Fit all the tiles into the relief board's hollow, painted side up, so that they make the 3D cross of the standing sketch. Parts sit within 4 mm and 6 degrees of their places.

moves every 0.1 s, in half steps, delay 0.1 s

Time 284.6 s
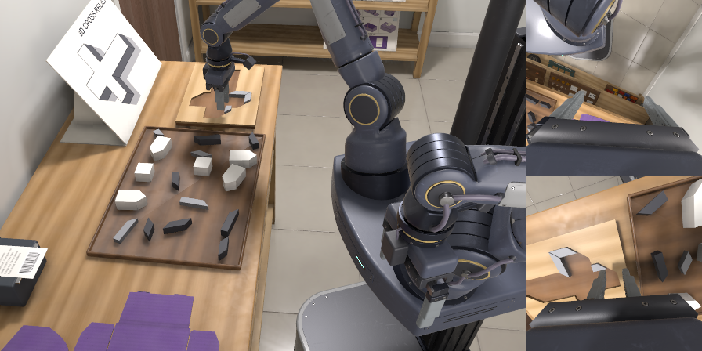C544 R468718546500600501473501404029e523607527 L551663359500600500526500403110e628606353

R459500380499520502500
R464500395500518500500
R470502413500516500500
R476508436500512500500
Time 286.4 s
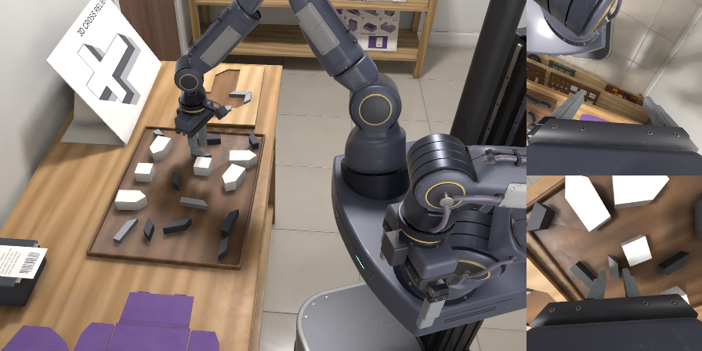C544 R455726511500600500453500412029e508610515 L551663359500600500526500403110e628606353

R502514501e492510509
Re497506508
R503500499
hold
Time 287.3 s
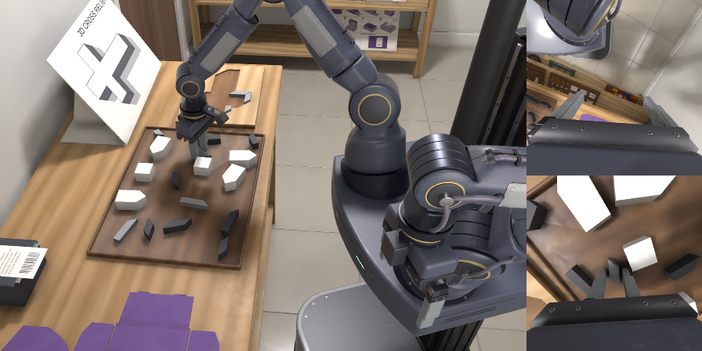C544 R455730511500600500453500412022e506612516 L550663359500600500526500403110e628606353

hold
hold
hold
R500484500
R500468500
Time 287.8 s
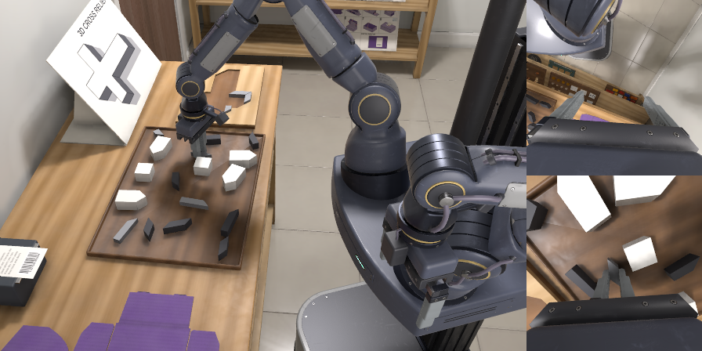C544 R455730511500600500453500412016e506612516 L550663359500600500526500403110e628606353

R502454501
R502452504
R504462517500498500500
R507478538500496500500
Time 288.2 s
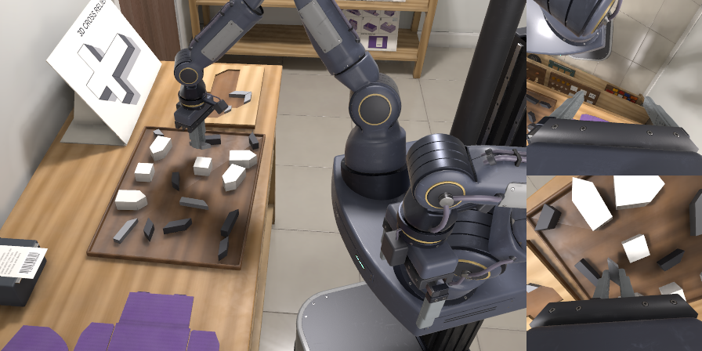C544 R455721512500600500453500412016e511608516 L551663359500600500526500403110e628606353

R510488567500492500500
R515492592500490500500
R518494610500488500500
R520496623500486500500
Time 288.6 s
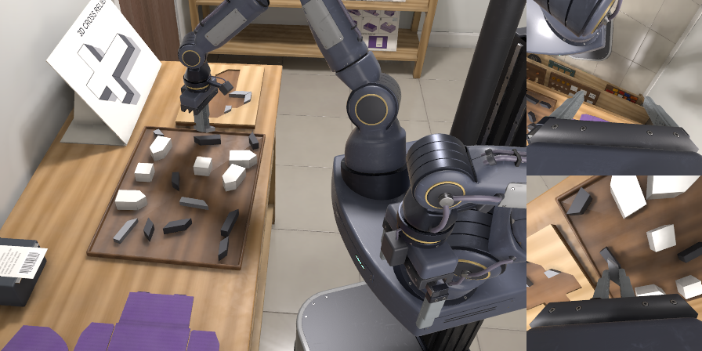C544 R458718528500600500459500409016e515607521 L550663359500600500526500403110e628606353

R520498626500486500500
R520498630500486500500
R519498628500484500500
R520500626502484501500
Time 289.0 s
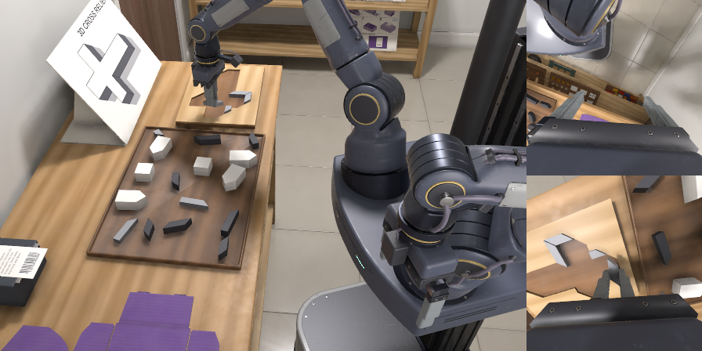C544 R462718556500600499469499405016e519611530 L551663359500600500526500403110e628606353

R523500630502486501500
R521498629502486501500
R520498630502484501500
R519500625500484500500
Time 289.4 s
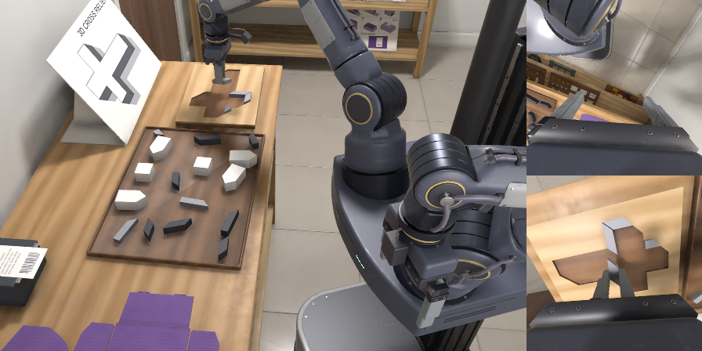C544 R466718585500600500480500402016e519620540 L551663359500600500526500403110e628606353

R517504609500488500500
R515506592502490501500
R511514568503492499500
R507522545503496499500
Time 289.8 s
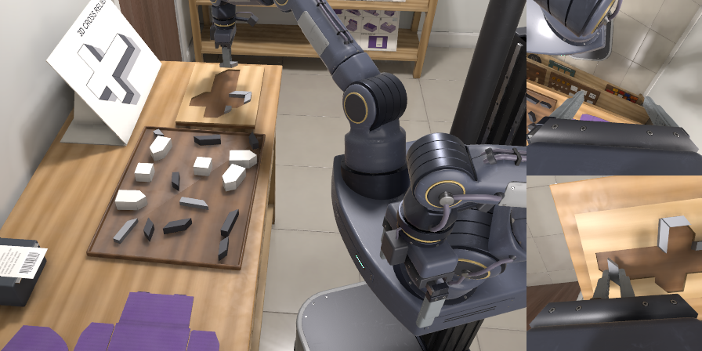C544 R470719608500600499490499401016e519635551 L551663359500600500526500403110e628606353

R503526521502498501500
R501520506
R501514498
R501506498
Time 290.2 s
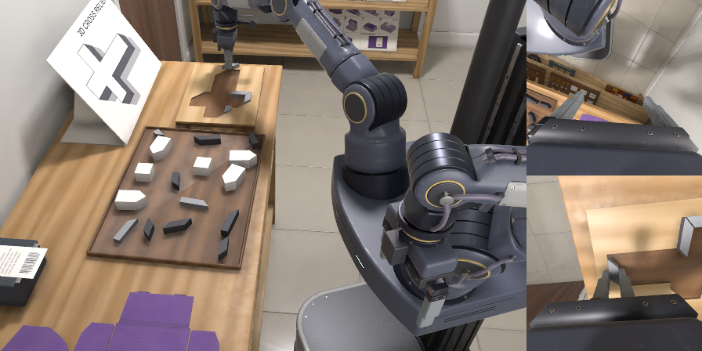C544 R470725612500600500491500400016e518643554 L551663359500600500526500403110e628606353

R501502498
hold
hold
hold
R502498501
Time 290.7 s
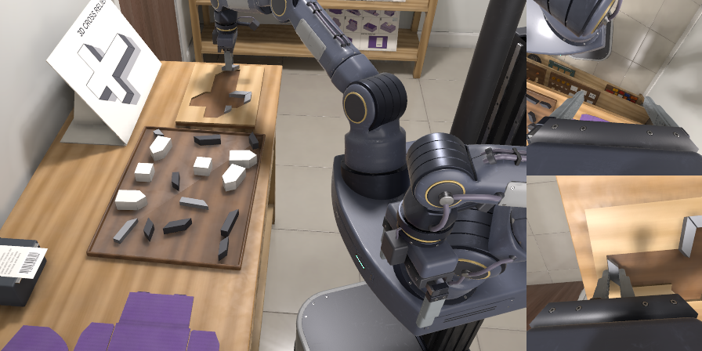C544 R470726612500600500491500400016e517644554 L551663359500600500526500403110e628606353

R502502501
R503508499
R501512498
R502510501
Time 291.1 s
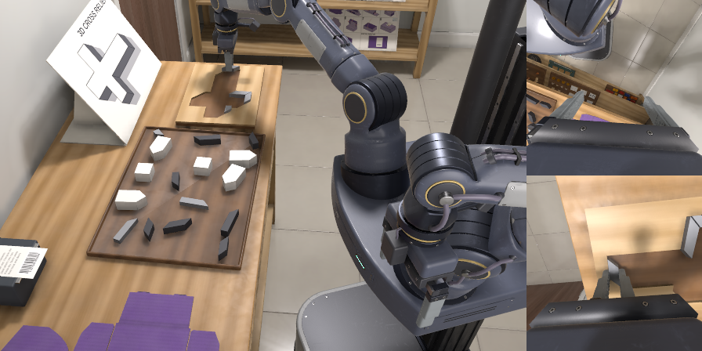C544 R470727612500600500491500400016e517644554 L551663359500600500526500403110e628606353

R501504503
R502500501
R503500499
hold
hold
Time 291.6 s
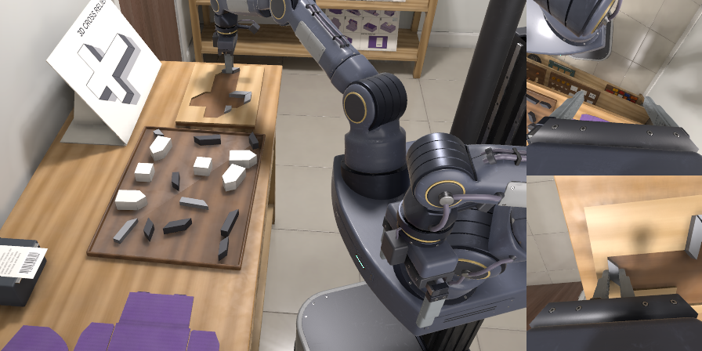C544 R470729613500600500491500400016e517646554 L551663359500600500526500403110e628606353

R501500498500500500510
hold
hold
hold
hold
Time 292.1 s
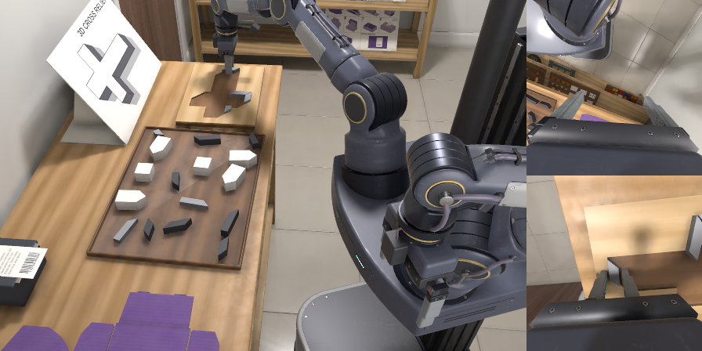C544 R470729613500600500491500400026e517646555 L551663359500600500526500403110e628606353

hold
R500480500
R499464497500500500503
R496456481500496500500
R492462460500492500500
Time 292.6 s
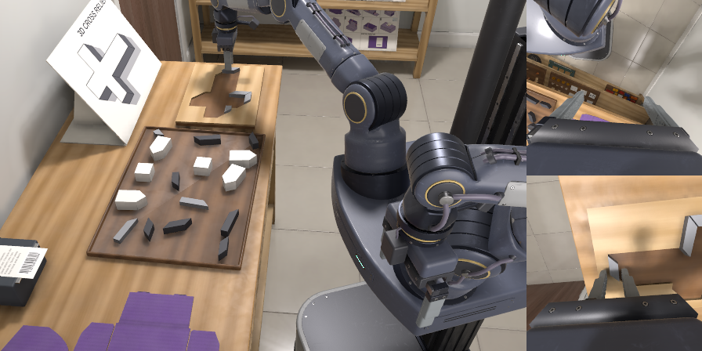C544 R470724612500600500491500400026e517644554 L551663359500600500526500403110e628606353

R480468433500486500500e510438473
R473478410500482500500
R467486387500476500500
R464492376500474500500
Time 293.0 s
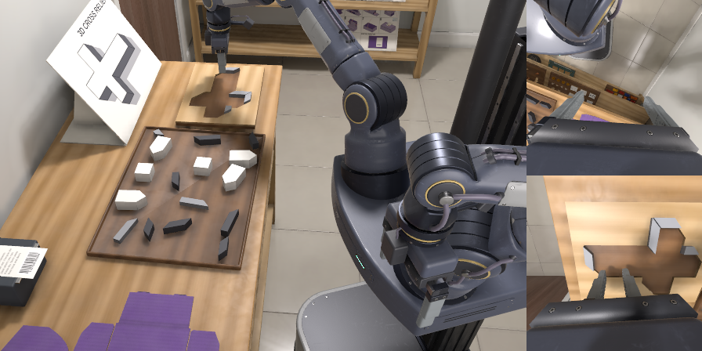C544 R465719596500600500503500400029e518632549 L551663359500600500526500403110e628606353

R462496375500474500500
R462498375500474500500
R462498372498472499500
R464498376498474499500
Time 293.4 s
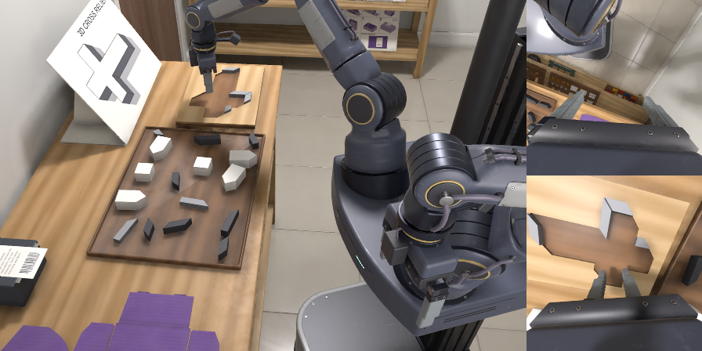C544 R456719568500600500523500403029e517620539 L551663359500600500526500403110e628606353

R462498372500474500500
R462498375500472500500
R464498373499472502500
R462498375499474502500
